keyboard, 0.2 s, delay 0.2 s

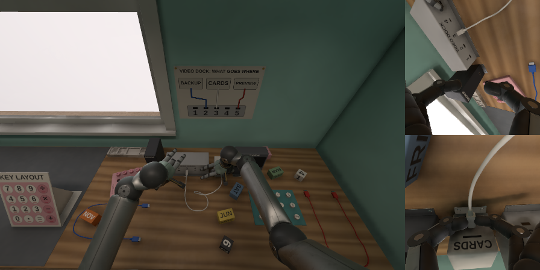R 99 761 483, -6 97 22, -100 -5 -7, 7, tips 0 -15 128, 23 103 128, 0 10 131, -23 103 128. L -155 606 386, -6 83 55, -53 44 -73, 32, tips 0 26 128, 23 -102 129, 0 -24 130, -23 -103 129. Base. Head 0 44. Camera 1554, 0 70 72, 100 0 0

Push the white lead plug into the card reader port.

R> d2 s3 thumb 0 -5 2 middle 0 8 3 L> x1
